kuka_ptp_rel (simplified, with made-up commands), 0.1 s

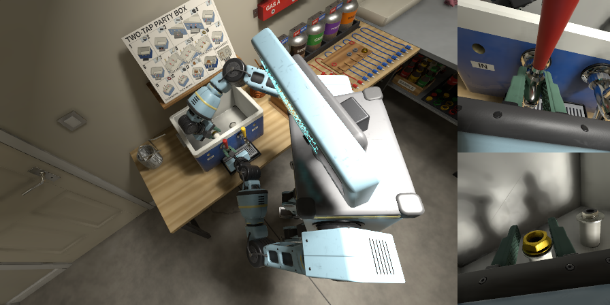R joints 109 33 -125 76 105 -92 -88, 462 -329 148, -40 -30 -87, -71 -50 50, 42. L joints 49 2 -77 101 -4 -48 -138, 387 -218 163, 56 -74 -37, -80 -60 -2, 23. Torso joints 502. Base. Camera 207 273 1079, 17 -46 -87, -99 -5 -16

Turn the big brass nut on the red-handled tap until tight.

R: PTP_REL {A1 0.13, A2 0.41, A3 0.16, A4 0.42, A5 -0.10, A6 0.39, A7 -0.08}
L: GRIP(0.3)
